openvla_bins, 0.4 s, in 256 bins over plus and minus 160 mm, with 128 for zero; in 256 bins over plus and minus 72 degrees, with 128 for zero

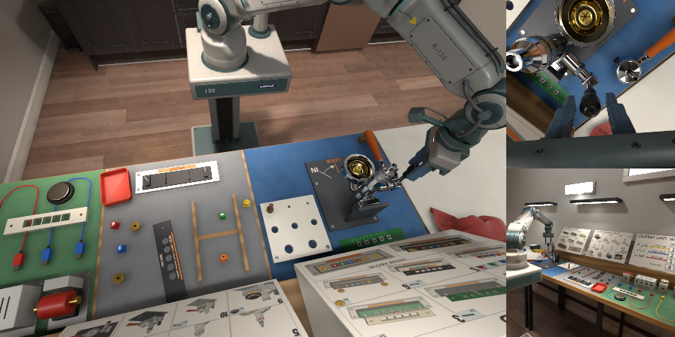R 400 1 610, -6 49 87, 43 -77 47, 38. Base. Camera 707, 6 -50 -87

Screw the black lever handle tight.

129 129 128 131 100 79 87 128 128 128
